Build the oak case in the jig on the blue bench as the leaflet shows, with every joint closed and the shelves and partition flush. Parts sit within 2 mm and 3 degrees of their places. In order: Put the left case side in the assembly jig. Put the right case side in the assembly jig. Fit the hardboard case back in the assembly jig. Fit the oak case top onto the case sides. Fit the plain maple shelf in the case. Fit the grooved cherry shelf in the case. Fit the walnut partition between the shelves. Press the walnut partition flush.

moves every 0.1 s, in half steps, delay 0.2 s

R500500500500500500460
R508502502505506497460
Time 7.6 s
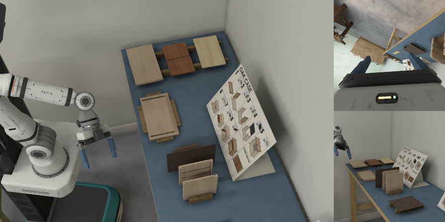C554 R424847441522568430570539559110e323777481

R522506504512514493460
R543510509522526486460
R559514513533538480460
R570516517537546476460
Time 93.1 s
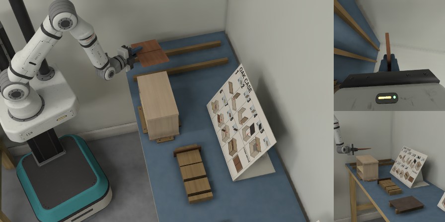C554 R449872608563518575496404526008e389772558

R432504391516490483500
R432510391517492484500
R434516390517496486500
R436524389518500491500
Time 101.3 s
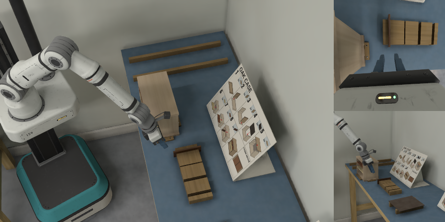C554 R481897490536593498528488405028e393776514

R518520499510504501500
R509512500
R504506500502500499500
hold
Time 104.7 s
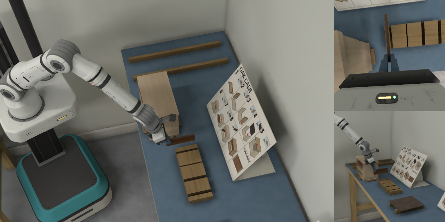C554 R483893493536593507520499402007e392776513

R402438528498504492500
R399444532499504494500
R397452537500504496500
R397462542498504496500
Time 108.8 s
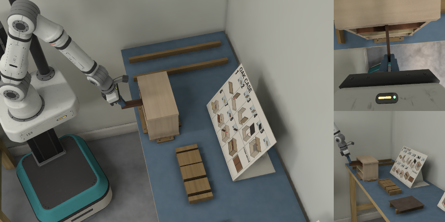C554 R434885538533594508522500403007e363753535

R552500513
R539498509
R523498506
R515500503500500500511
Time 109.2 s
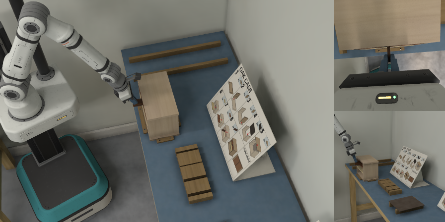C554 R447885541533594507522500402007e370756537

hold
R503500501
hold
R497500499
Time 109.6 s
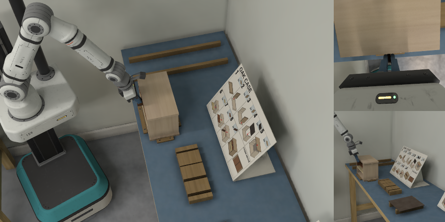C554 R451885542533594507522500403008e373757537

R485504497
R471508493
R467508493
R471506493
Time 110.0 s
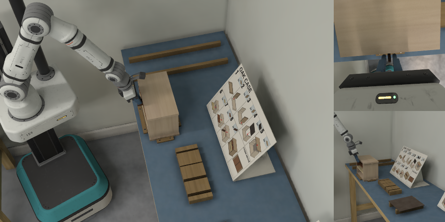C554 R450885542533594507522500402018e372757537

R481506494
R487504498
R495502498
hold
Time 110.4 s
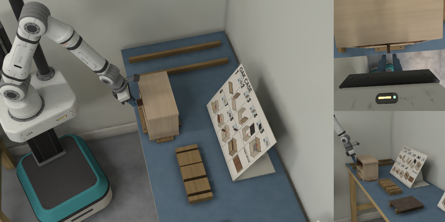C554 R444887540533594507522500402018e370756536

hold
R500500500500500500482
hold
hold
hold
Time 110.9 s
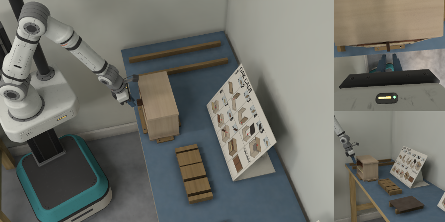C554 R443887540533594507522500402018e370756536

hold
hold
R501500502
R508500502
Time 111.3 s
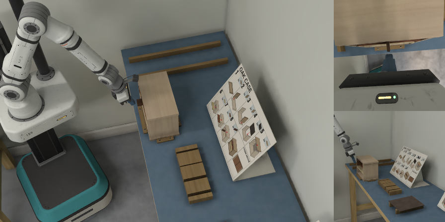C554 R443887540533594507522500402000e370756536

R516500505
R523500506
R529498507
R526498506
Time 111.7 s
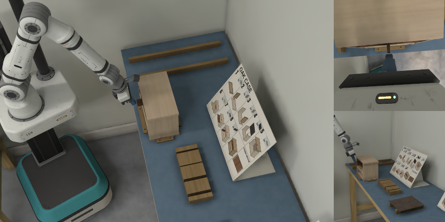C554 R445887541533594507522500402000e371756536

R523498506
R518500504
R513500502
R505500502
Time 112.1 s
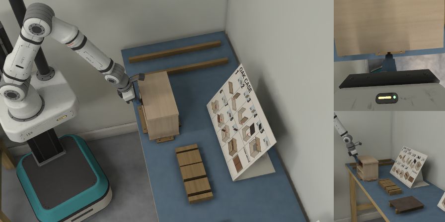C554 R450887542533594507522500403000e374758537

R504498500501500497500
hold
hold
R492498498500500500540
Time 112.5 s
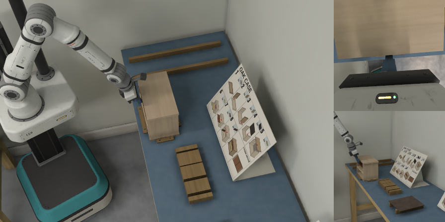C554 R451887542532594507522500402000e375759537

R477496494500500500540
R456488490500500500540
R445478486499500498540
R442476486500500500540
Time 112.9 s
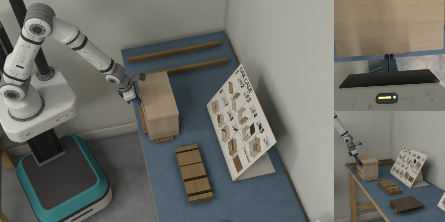C554 R450887542533594508522500402002e373758537

R448480487500500500540
R461484491500500500536
R472490495
R482494496
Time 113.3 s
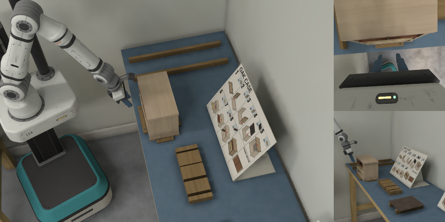C554 R438883539533594508522500402042e363753536

R489496497
hold
hold
R500500500
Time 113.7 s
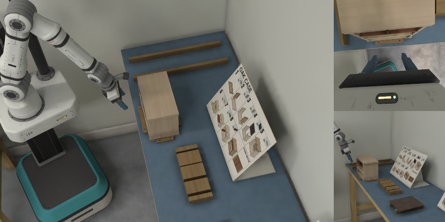C554 R434881538534594508522500402069e359751535

hold
hold
hold
hold
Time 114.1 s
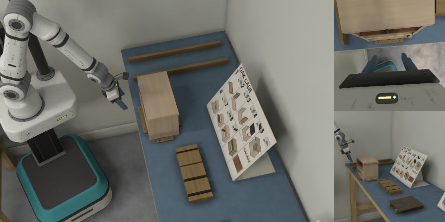C554 R434881538533594508522500402069e359751535

hold
hold
hold
hold
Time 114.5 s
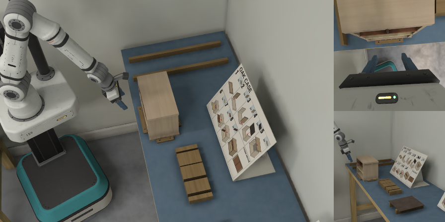C554 R434881538533594508522500402069e359751535

done
